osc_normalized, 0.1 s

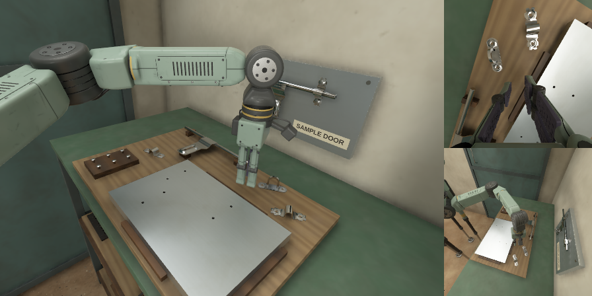R 772 13 80, 0 0 -100, -87 -49 0, 25. Camera 423 -295 406, 56 66 -49, 78 -62 6

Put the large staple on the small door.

[0.008, -0.002, 0.005, 0.000, 0.000, 0.000, 0.59]
